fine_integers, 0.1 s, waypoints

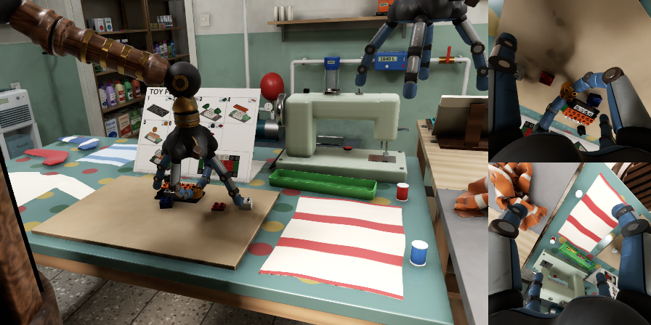R 648 -363 1102, 0 0 -100, 0 100 0, 195, tips 0 -110 179, 109 0 179, 0 109 179, -109 0 179. L 508 109 826, 1 0 -100, -100 -3 -1, 26, tips 0 22 161, 125 0 173, 0 -23 161, -122 0 174. Camera -168 -441 1225, 81 48 -35, 49 -87 -5
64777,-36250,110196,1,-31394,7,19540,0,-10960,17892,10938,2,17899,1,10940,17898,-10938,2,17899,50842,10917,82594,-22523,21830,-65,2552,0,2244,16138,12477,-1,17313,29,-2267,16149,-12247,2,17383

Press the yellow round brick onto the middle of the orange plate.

64796,-36351,110145,0,-31396,0,19540,0,-10955,17894,10935,2,17900,1,10935,17900,-10935,2,17900,53239,15327,82734,-22130,22214,69,1091,0,1444,15638,12077,-1,17513,29,-867,15249,-11609,2,17634
